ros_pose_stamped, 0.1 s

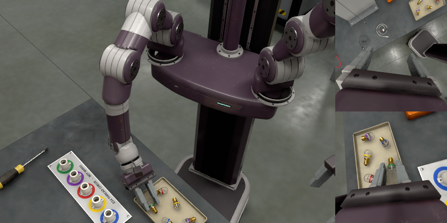R 439 -30 24, 30 64 -71, 90 -43 0, 29. L 385 407 326, 26 -23 -94, -83 -55 -9, 94. Base. Camera 914 290 1059, -60 -33 -73, -48 88 0
right_pose: {position: {x: 0.4387, y: -0.0297, z: 0.0237}, orientation: {x: -0.782, y: -0.492, z: -0.322, w: 0.204}}
right_gripper: {position: 0.0292}
left_pose: {position: {x: 0.3846, y: 0.4072, z: 0.3260}, orientation: {x: 0.863, y: -0.473, z: 0.171, w: 0.041}}
left_gripper: {position: 0.0940}
base: {forward: 0.0000, left: 0.0000, turn_left: 0.000}

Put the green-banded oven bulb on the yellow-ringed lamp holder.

right_pose: {position: {x: 0.4391, y: -0.0304, z: 0.0239}, orientation: {x: -0.781, y: -0.492, z: -0.326, w: 0.204}}
right_gripper: {position: 0.0182}
left_pose: {position: {x: 0.3848, y: 0.4071, z: 0.3260}, orientation: {x: 0.863, y: -0.473, z: 0.172, w: 0.041}}
base: {forward: 0.0002, left: 0.0001, turn_left: 0.000}
